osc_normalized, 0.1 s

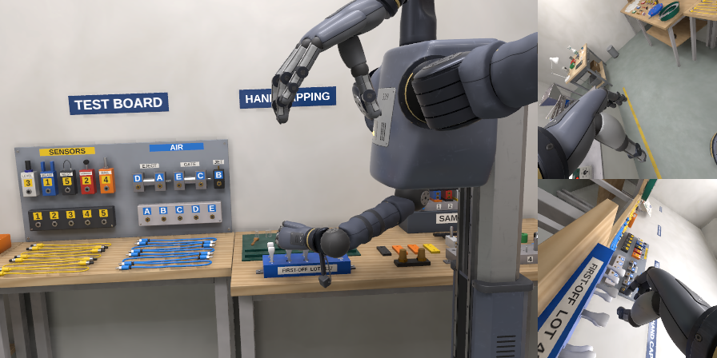R 288 -363 100, -4 -98 -18, 100 -6 8, 14, tips 15 26 124, 15 67 125, 7 44 74, -10 40 66, -22 39 60. L 291 366 485, 0 0 -100, -100 0 0, 96, tips 15 12 123, 21 -106 124, 4 -106 125, -13 -107 122, -28 -104 102. Base. Camera 393 986 505, -4 -99 -17, -100 4 -4

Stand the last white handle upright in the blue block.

[-0.025, -0.045, 0.009, 0.066, -0.082, -0.067, 0.71, 0.000, 0.000, 0.000, 0.000, 0.000, 0.000, 0.000, 0.000, 0.000, 0.000, 0.000, 0.000, 0.000, 0.000, 0.000, 0.000, 0.000, 0.000, 0.000, 0.000, 0.000, -1.00, 0.000, 0.000, 0.000, 0.000, 0.000, 0.000, 0.000, 0.000, 0.000, 0.000, 0.000, 0.000, 0.000, 0.000, 0.000, 0.000, 0.000, 0.000]
